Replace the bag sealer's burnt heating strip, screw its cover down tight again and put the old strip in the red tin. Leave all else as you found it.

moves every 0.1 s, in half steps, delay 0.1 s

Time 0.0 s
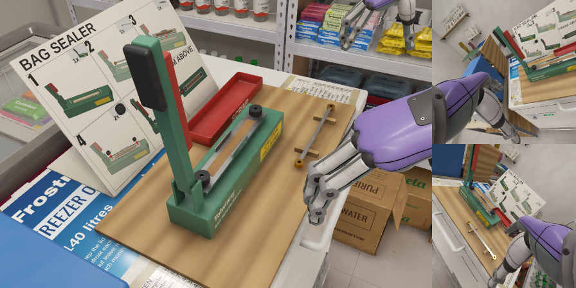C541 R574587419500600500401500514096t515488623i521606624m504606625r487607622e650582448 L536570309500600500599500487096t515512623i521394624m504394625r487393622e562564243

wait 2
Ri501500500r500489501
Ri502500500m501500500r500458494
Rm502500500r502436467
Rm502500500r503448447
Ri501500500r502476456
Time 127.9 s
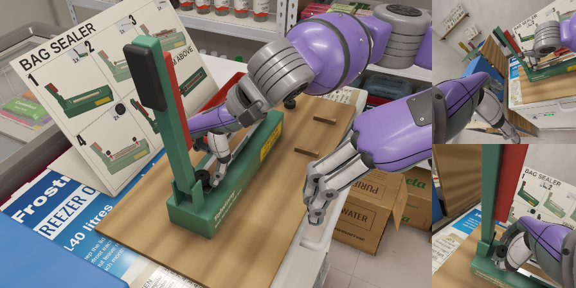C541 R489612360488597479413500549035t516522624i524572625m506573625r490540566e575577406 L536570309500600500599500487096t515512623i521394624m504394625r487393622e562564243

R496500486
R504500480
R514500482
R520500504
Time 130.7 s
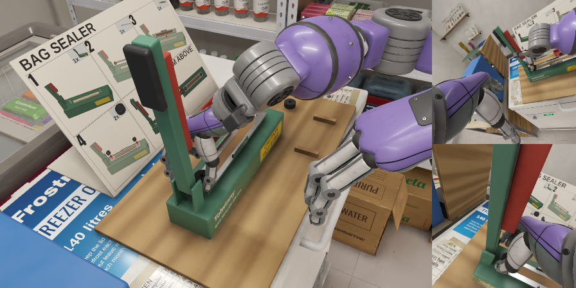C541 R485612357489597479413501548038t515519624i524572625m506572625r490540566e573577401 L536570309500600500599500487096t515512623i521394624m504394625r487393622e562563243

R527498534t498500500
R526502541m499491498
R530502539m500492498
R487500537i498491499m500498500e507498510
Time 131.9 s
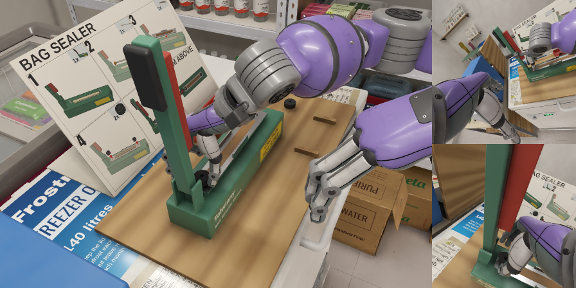C541 R486612358489597479412501548040t511517624i524572625m506572625r490540566e573577402 L536570309500600500599500487096t515512623i521394624m504394625r487393622e562564243

R525500535500498500500t499501500
R524502551501488497500m498491498
R528502551501476497500t497499500m499489497
R498502523501470497500i496493500m499492498
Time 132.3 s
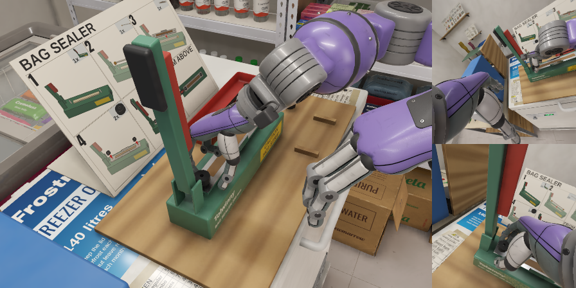C541 R493612360489597478410499543040t517522624i528579626m507577626r490540566e578577410 L536570308500600500599500487096t515512623i521394624m504394625r487393622e562564243

R461500483500468500500i497489499m500498500
R458500473500466500500m500502501
R480500485500468500500
R496498500498482501500i500501500
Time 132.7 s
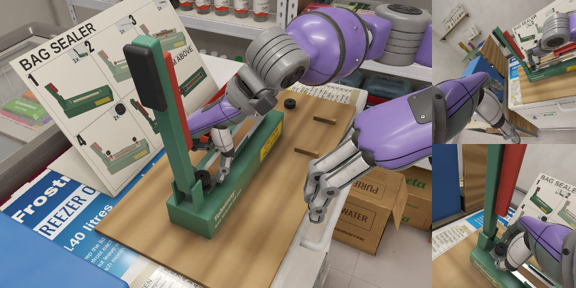C541 R490612361495597477402500521033t515522624i523570625m506570625r490540566e577579410 L536570309500600500599500487096t515512623i521394624m504394625r487393622e562563243

R501498502498494501500i501502500
R500500500
Ri500502500
Rt500503500i500498500m500497500
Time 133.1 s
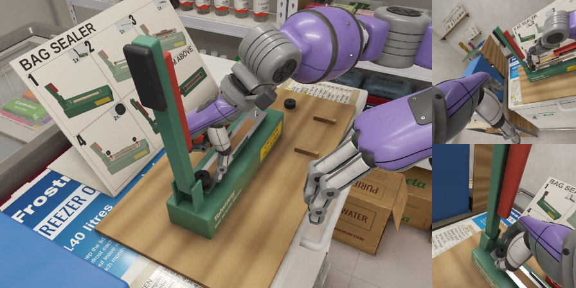C541 R489612361497597476401500512035t515522624i523571625m506572625r490540566e577580410 L536570309500600500599500487096t515512623i521394624m504394625r487393622e562564243

Rt500505500i500496500m500495500
Rm500495500
Rt500505500i500496500m500495500
Rt500499500i500496500m500495500
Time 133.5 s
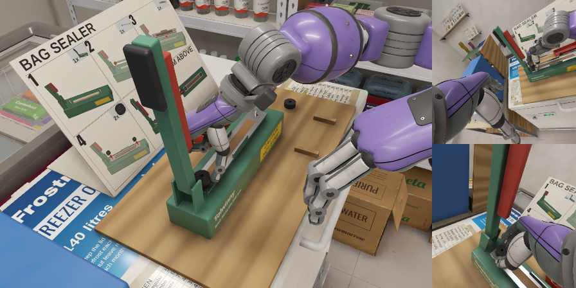C541 R489612361497597476401500512028t515525624i524568625m506568625r490540566e577580410 L536570309500600500599500487096t515512623i521394624m504394625r487393622e562564243

Rt500499500i500496500m500495500
Ri500496500m500495500
Ri500496501m500499500
Ri500496501
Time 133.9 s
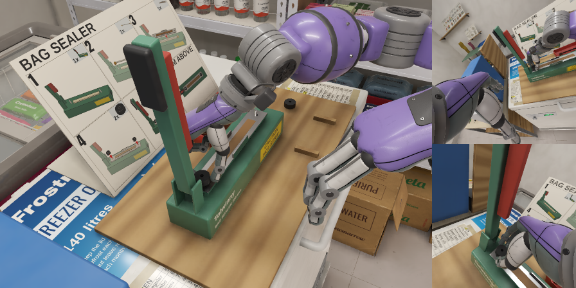C541 R489612361497597476401500513024t515525625i524564625m506563626r490540566e577580410 L536570309500600500599500487096t515512623i521394624m504394625r487393622e562564243

Rt500508498i499498499m500496498
Rt501519495i499493497m500490496r500500497
Rt501520495
R500500500500504500500t502520495i499491497m499490496r500500497
R500500500500516500500t502521493i498490496m499489495r500500497
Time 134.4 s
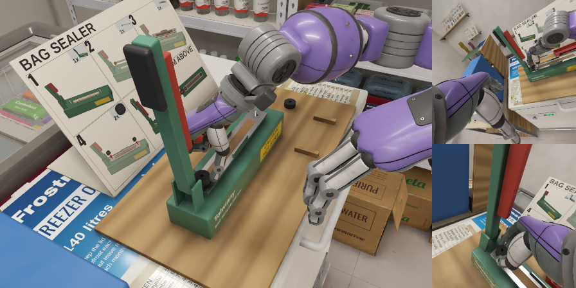C541 R489612361497597476401500513020t515527624i524563625m507562625r490540564e577580410 L536570309500600500599500487096t515512623i521394624m504394625r487393622e562564243

R502502499500528500500t503521493m499488495r500500497e497488495
R502502499500534500500t504522493
R500502500500536500500t505525492i498489497m499486494r500500497
R501502502500538500500t506527490i498488496m499484493
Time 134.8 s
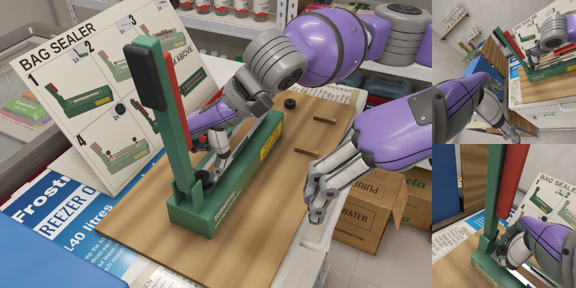C541 R489612360493597477405500530019t513528624i524562625m506563626r490540561e577578409 L536570309500600500599500487096t515512623i521394624m504394625r487393622e562563243

R503502501502538499500t508529489m499483492r500501497
R503502501502536499500
R501502502500534500500i497488495m500482491
R501502502500526500500t511527490r500501499
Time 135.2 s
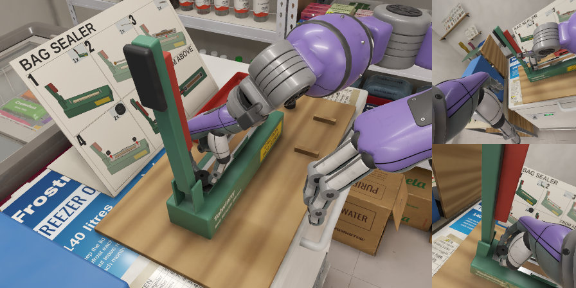C541 R489612360487597480416500555017t510530623i525561625m505563626r490541557e574577405 L536570309500600500599500487096t515512623i521394624m504394625r487393622e562563243

R501502502500518500500
R500500500500500500500
Rt513527490r500501499
hold
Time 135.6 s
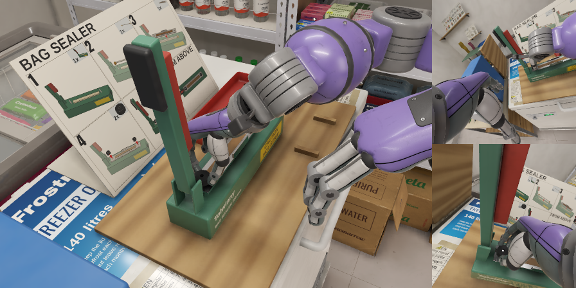C541 R489612360484597482424500565017t509530623i525561625m505563625r490542556e573576402 L536570309500600500599500487096t515512623i521394624m504394625r487393622e562563243

hold
Rt514527490i497487495
Rt513525491i497488495m500484492
Rt506511497i498495498m500492497
R500498500t499500500i500501500m500501500
Rt499499500
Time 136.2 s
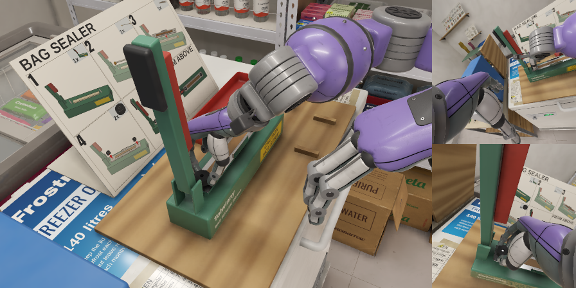C541 R489612360485597481422500562017t511529623i525561625m505563625r490543556e574577403 L536570309500600500599500487096t515512623i521394624m504394625r487393622e562563243

R501496502t500498500i500502500m500501500
R500494500t501498500i500502500m500501500
R500492500t501497500i500504500m500503500
R503482507500498500500t503491501i500511500m501510500r500498504
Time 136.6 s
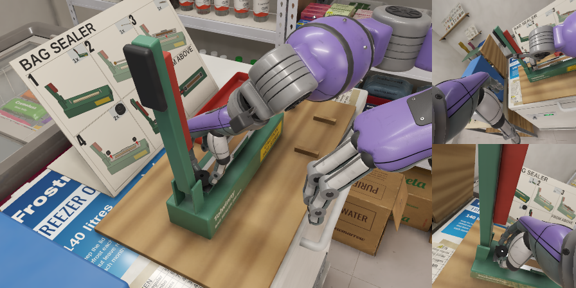C541 R489611360485597481422500563023t510527623i525564625m505565626r490543556e574576403 L536570309500600500599500487096t515512623i521394624m504394625r487393622e562563243

R510472517502498499500t504493501i499509500r500499505
R525474539505496497500r500500507
R539486563506496495500t502499500r500499506
R548496579505496496500t501500500r500499505e545496572
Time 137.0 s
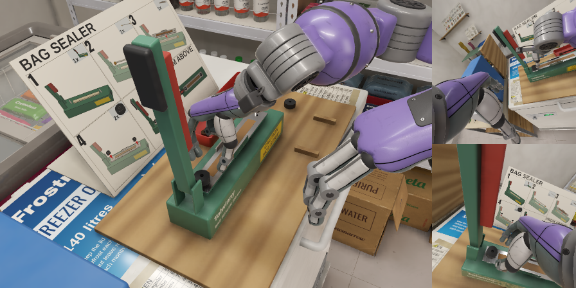C541 R493606366486598484421499561040t514519624i524574625m506575626r490542562e576574406 L536570309500600500599500487096t515512623i521394624m504394625r487393622e562563243

R553500583505494496500t501500500e550496572
R553500583506494495500e554498567
R552500582506494495500
R551500584506496495500
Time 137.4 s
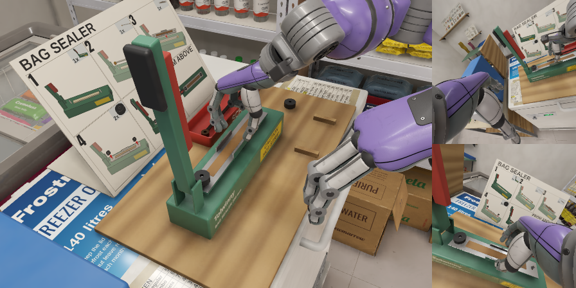C541 R503606383489598487419499558040t515519624i524574625m506575626r490541565e587574422 L536570309500600500599500487096t515512623i521394624m504394625r487393622e562563243

R553502588506496493500
R554500585506494493500
R552500582506494495500
R553500583506496495500
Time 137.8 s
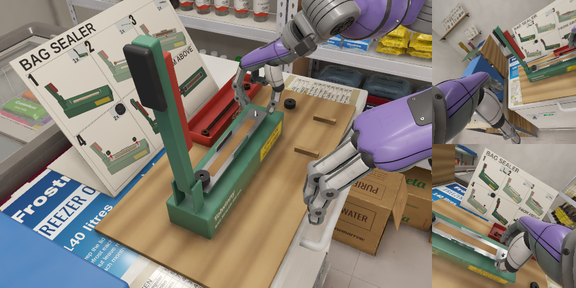C541 R517606404494599491416499555040t515519624i524574625m506575626r490541565e601576434 L536570309500600500599500487096t515512623i521394624m504394625r487393622e562563243

R554500585506496495500e569498538
R551500584506494495500
R550500582506494495500
R550506582506496495500
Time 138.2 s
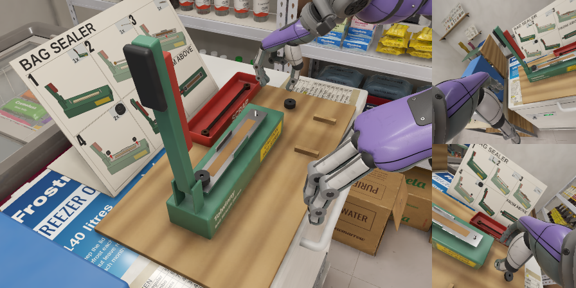C541 R528606422497600496414500551040t515519624i524574625m506575626r490541565e616576442 L536570309500600500599500487096t515512623i521394624m504394625r487393622e562563243

R550518578505496496500
R536542556504498498500
R517566527
R503570507
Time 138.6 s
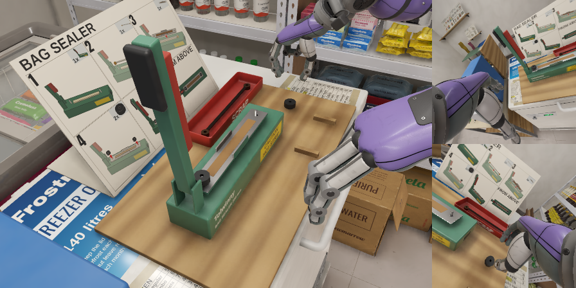C541 R538613437499600499413500549040t515519624i524574625m506575626r490541565e630579446 L536570309500600500599500487096t515512623i521394624m504394625r487393622e562563243

R500556500
R500532500
R500512500500500500500
R500504500
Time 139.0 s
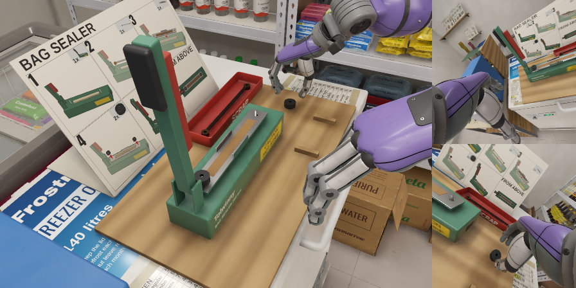C541 R538623437500600500413500549040t515519624i524574625m506575626r490541565e632582447 L536570309500600500599500487096t515512623i521394624m504394625r487393622e562563243

hold
hold
R500516500t500501500i500499500m501498499
R502532499t500503500i499499500m501497499
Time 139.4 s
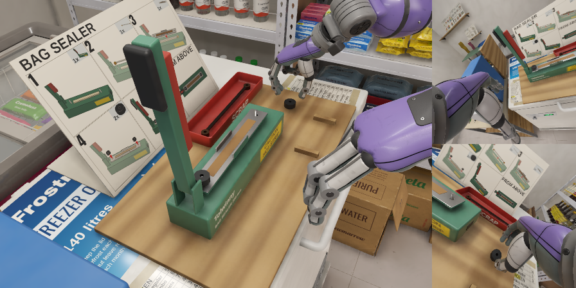C541 R538624437499600500413500549040t515519624i524574625m506575626r490541565e632582447 L536570309500600500599500487096t515512623i521394624m504394625r487393622e562563243

R502538499t501511498i499495499m500494498r500500499
R500532500t500503500i500499500m500499500r500499501
R500518500t501509498i500495499m500496499r500500499
Rt500495501i500502501m500502501r500500501
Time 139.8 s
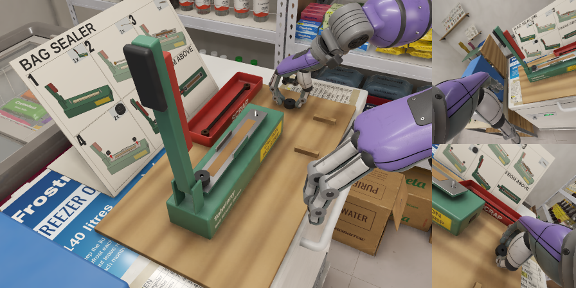C541 R538630437500600500413500549029t515526623i523571625m506570624r490541565e632584447 L536570309500600500599500487096t515512623i521394624m504394625r487393622e562563243

hold
hold
hold
hold
hold
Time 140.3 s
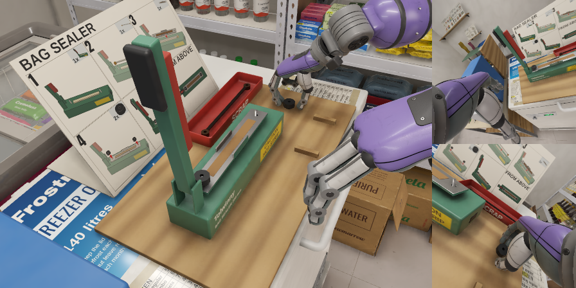C541 R538631437500600500413500549036t515522624i523573626m506572625r490541566e632584447 L536570309500600500599500487096t515512623i521394624m504394625r487393622e562563243

Rt500505500i500494500m500495500
hold
Rt500505500i500494500m500495500
Rt500504500i500494500m500495500
Rt500504500i500494500m500495500
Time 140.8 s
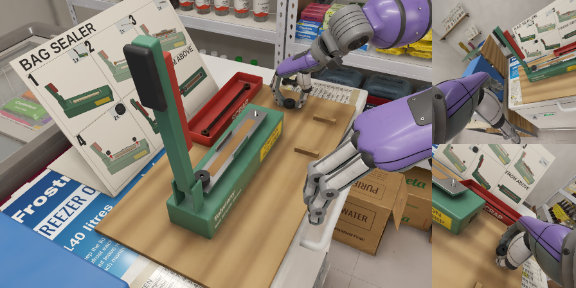C541 R538631437500600500413500549025t515527624i523566626m506567625r490541566e632584447 L536570309500600500599500487096t515512623i521394624m504394625r487393622e562563243

Rt500501500i500499500m500495500
Rt500499500m500495500
Rt500503499i500496499m500499499
Rt500509498i500493499m500498499r500500498
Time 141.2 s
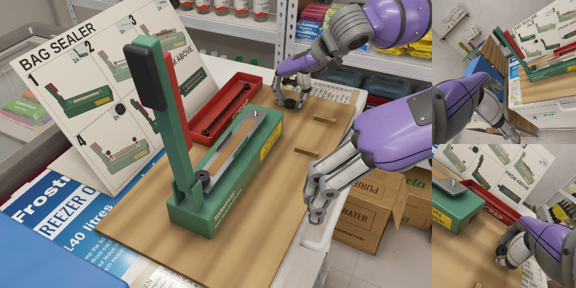C541 R538631437500600500413500549023t515526625i524565626m506562626r490541566e632584447 L536570309500600500599500487096t515512623i521394624m504394625r487393622e562563243

Rt500510498r500500497
R500488500t501510498m500497499
R500466500t502510498i499494498r500500497
R500442500m500496498r500500497
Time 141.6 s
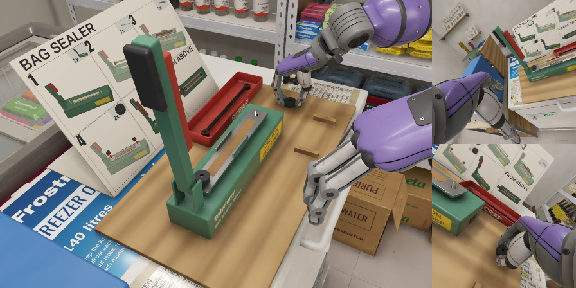C541 R538629437500600499413500549020t514528624i525563626m506563625r490541563e632584447 L536570309500600500599500487096t515512623i521394624m504394625r487393622e562563243

R500422500e491478500
R496408497i498494498r500500497e483476497
R494402492e473476495
R480422472e456478487
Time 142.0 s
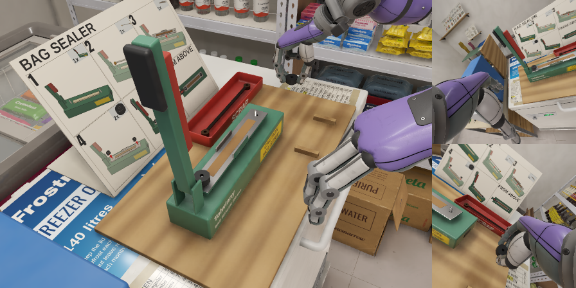C541 R537611437499600500413500549020t515528624i524563626m506562625r490541560e631580447 L536570309500600500599500487096t515512623i521394624m504394625r487393622e562563243

R458458445m500498499r500501497e436480482
R444486425e424484474
R438496416e420484467
R441500417t502510497r500501499
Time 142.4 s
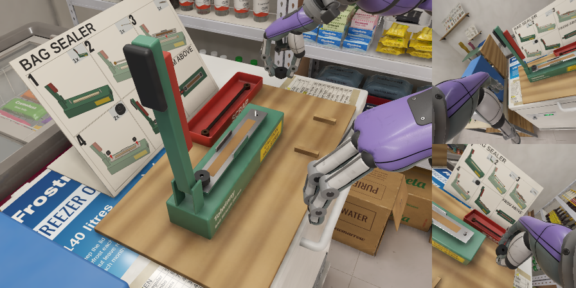C541 R530603426500600499413500549020t515528624i524563626m506563625r490541557e618576443 L536570309500600500599500487096t515512623i521394624m504394625r487393622e562563243

R443500423
R451508435500498500500
R467520454
R482524475
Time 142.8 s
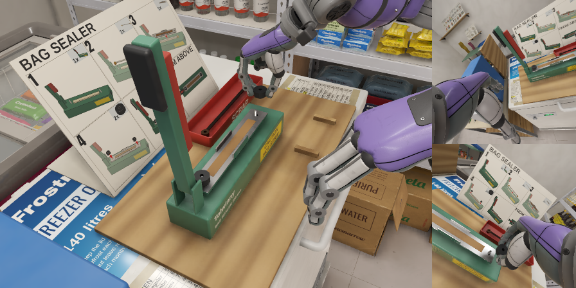C541 R517604408500600500413500549020t515528624i524564626m506563625r490542556e602574435 L536570309500600500599500487096t515512623i521394624m504394625r487393622e562563243

R494520492
R499514498
R500506500
hold
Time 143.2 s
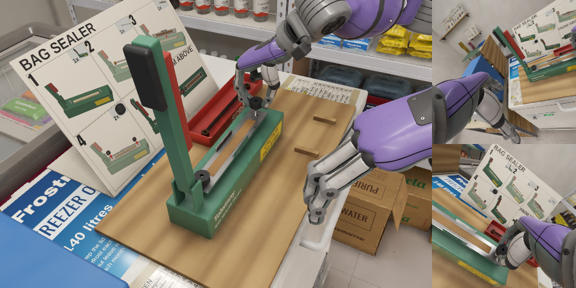C541 R515608406500600500413500549020t515528624i524564626m506563625r490542556e600575434 L536570309500600500599500487096t515512623i521394624m504394625r487393622e562563243

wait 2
R500502500
R503504501
R503504501t503509498i499493498r500501500
R502504499
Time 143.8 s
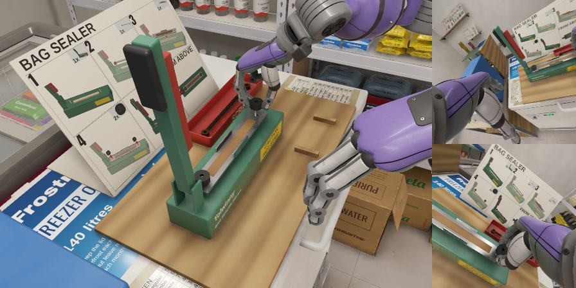C541 R515608406500600500413500548020t515528624i524564626m506563625r490542556e600576434 L536570309500600500599500487096t515512623i521394624m504394625r487393622e562563243

R500506500
R500508500
R500510500
R500512500
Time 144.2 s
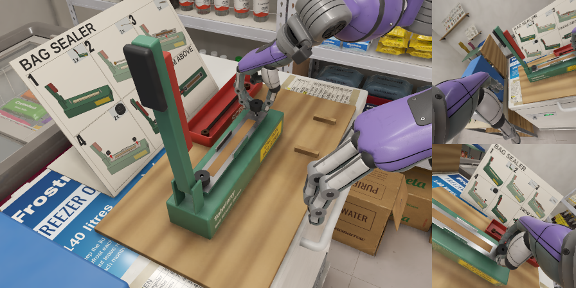C541 R515609406500600500413500548020t516528624i524563626m506562625r490543556e600576434 L536570309500600500599500487096t515512623i521394624m504394625r487393622e562563243

R500514500t501511498i499492498m500497500
R500500500t501514497i499491497m500496499
hold
hold
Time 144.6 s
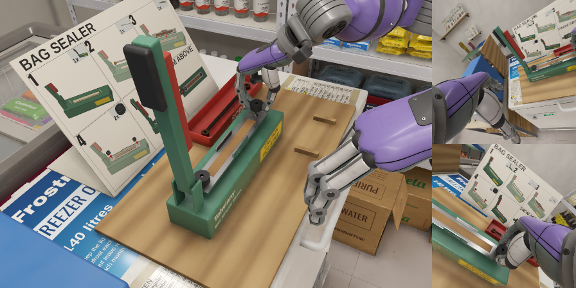C541 R515609406500600500413500549020t515528624i524563626m507562625r490543556e600576434 L536570309500600500599500487096t515512623i521394624m504394625r487393622e562563243

Rt503513497
hold
hold
hold
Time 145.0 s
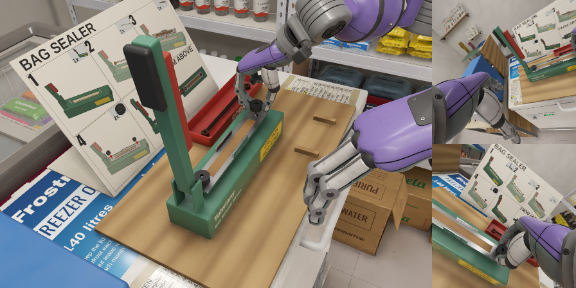C541 R515609406500600500413500549019t516528624i524563625m507562625r490543556e600576434 L536570309500600500599500487096t515512623i521394624m504394625r487393622e562563243

R501500502
R501498502
hold
R498502501
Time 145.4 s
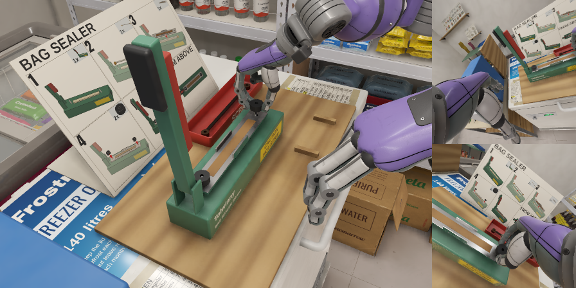C541 R515609406500600500413500548019t516528624i524563625m507562625r490543556e600576434 L536570309500600500599500487096t515512623i521394624m504394625r487393622e562563243

R498506501
R500510500
R500512500
R500508500
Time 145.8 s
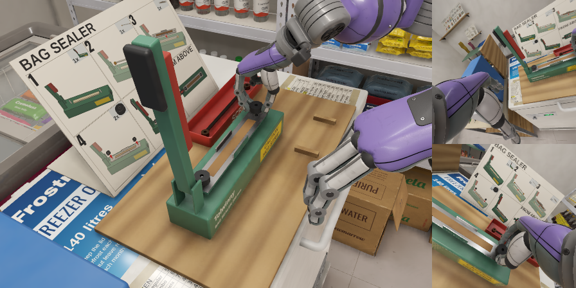C541 R515611406500600500413500548020t516528624i524563625m507562625r490543556e600577434 L536570309500600500599500487096t515512623i521394624m504394625r487393622e562563243

R500508500
R501508502
hold
hold
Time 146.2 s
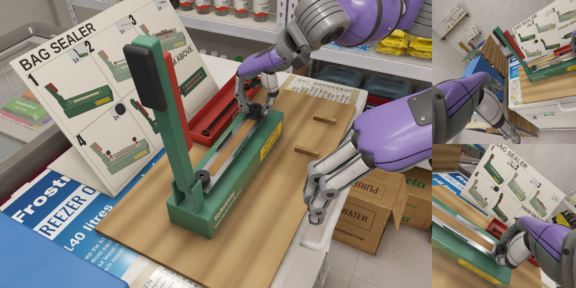C541 R515612406500600499413500548019t516529624i524564625m507562625r490543556e600578434 L536570309500600500599500487096t515512623i521394624m504394625r487393622e562563243

hold
hold
hold
hold
hold
Rt501513496i498490497
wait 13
R499504498502502499500t500511497i498491497m499497499
R497504495t500505499i499496499m500499500
R495502489500502500500t501500500i500501500m501500500
R494502483t501499500m501501500
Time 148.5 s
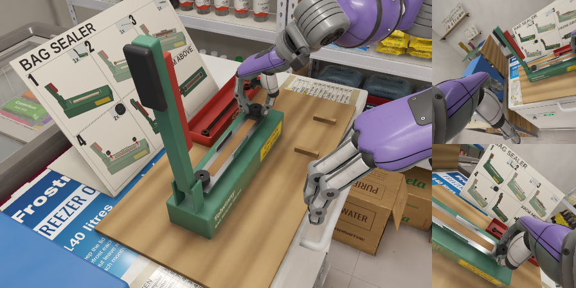C541 R515612406500600500413500550020t515528624i524563625m506563625r490543556e600578434 L536570309500600500599500487096t515512623i521394624m504394625r487393622e562563243

R502502477t502499500i500502500m500502500
R512500474t501498500i500503500m500501500
R520498495t501496500i500504500m500500499
R526500521t500495500i500507500m500500498r500498504
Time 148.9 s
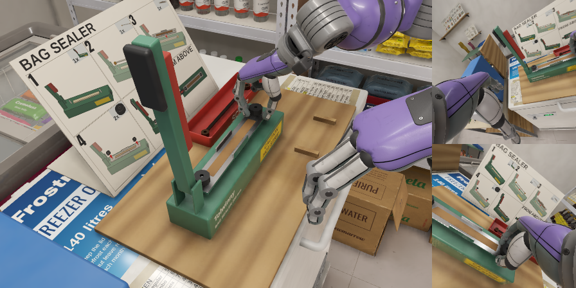C541 R515612403499600500414499550027t516527624i524566625m507572627r490543556e599578433 L536570309500600500599500487096t515512623i521394624m504394625r487393622e562563243

R538502533499500498500m499497497r500499505
R537502536t499498500i498500499m499498497r500499505
R488502536t499499500i497493499m500500499r500499505
R438498527i498493499m500501500r500499505e466494479
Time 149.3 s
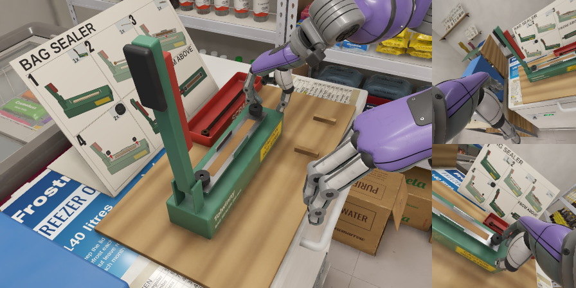C541 R522612409500600500413500550038t516522624i525578626m506572625r490542561e606579438 L536570309500600500599500487096t515512623i521394624m504394625r487393622e562563243

R445500495i500498500m500501501r500499504e458490473
R474500464e470494479
R478498457
R470498456t507501500
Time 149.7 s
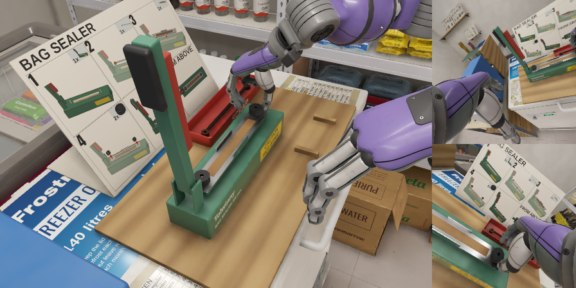C541 R512612408501600500413501550039t508518624i524572625m506573625r490541566e599577433 L537570309500600500599500487096t515512623i521394624m504394625r487393622e562563243

R505500449t510507500
R547502449t507509500
R550500494t501503500
R532498540t498500500
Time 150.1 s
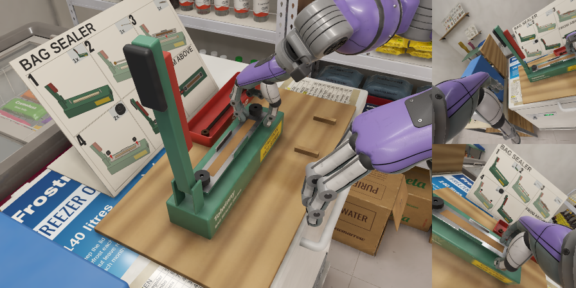C541 R516612398499600500413499549036t517522624i524572625m507574625r490541566e596578431 L536570309500600500599500487096t515512623i521394624m504394625r487393622e562563243

R535502561m498495499
R537502555m498490498e550498531
R494502547m499493498e512494507
R440500533i498491499m500499500
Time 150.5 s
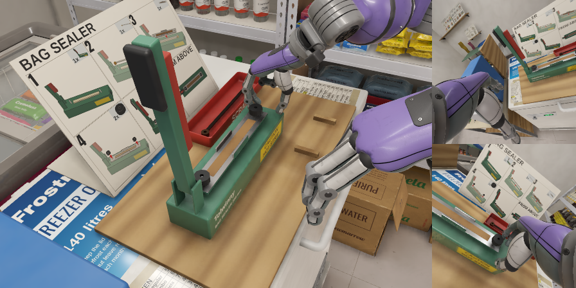C541 R521612410499600500413500550037t515522624i524576626m506572625r490541566e606578438 L536570309500600500599500487096t515512623i521394624m504394625r487393622e562563243

R441502497i499498500
R468500469
R477498460i500501500
R475498457t508502501
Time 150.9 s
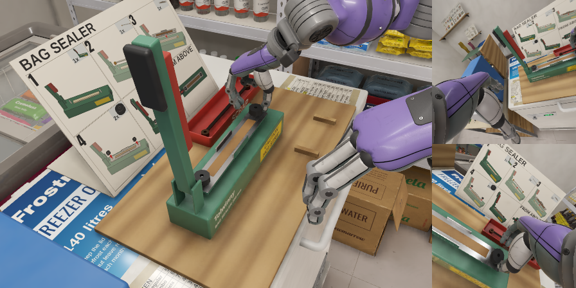C541 R512612409501600500413501550039t507517624i523572625m506572625r490541566e599578433 L536570309500600500599500487096t515512623i521394624m504394625r487393622e562563243

R507500446t512508500
R546502447t510511500
R551500491t502504500e531496523
R536498538t498500500
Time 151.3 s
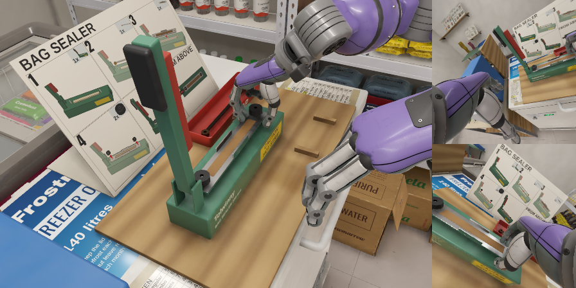C541 R514612399500600500413500550035t517522624i523572625m506572625r490541566e596578431 L536570309500600500599500487096t515512623i521394624m504394625r487393622e562563243

R535502561
R537504560m498489498
R493502550t499499500i498492499m499491498
R440500533i499490499m500499500
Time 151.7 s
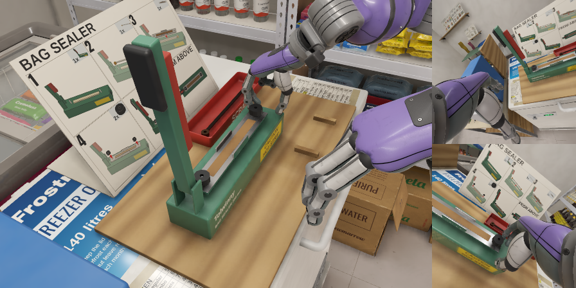C541 R521612408499600500413500550039t516522624i525580626m506573625r490541566e605578437 L536570309500600500599500487096t515512623i521394624m504394625r487393622e562563243

R442500499i500498500
R470500470
R478498459m500501500e469488477
R475498457t508503500i500501500e468490475
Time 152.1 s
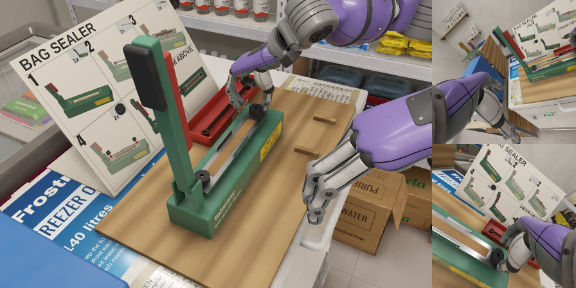C541 R512612409501600500413501550039t507517624i524571625m506572625r490541566e599578433 L536570309500600500599500487096t515512623i521394624m504394625r487393622e562563243

R506500448t511508500e486496489
R547502449t508510499
R550498494t501503500
R534498539t498500500
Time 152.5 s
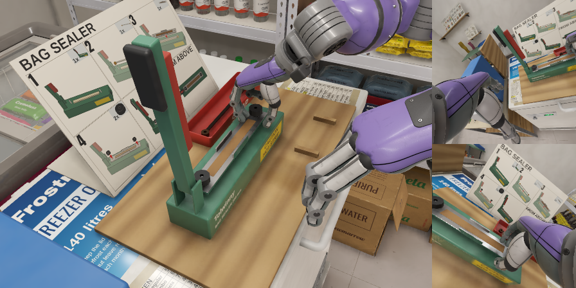C541 R516612398499600500413499549035t518522624i524572625m506574626r490541566e596577431 L536570309500600500599500487096t515512623i521394624m504394625r487393622e562563243

R535502561
R539502559t498499500m498490498
R493502550i498492499m499492498
R440500533i498490499m500499500
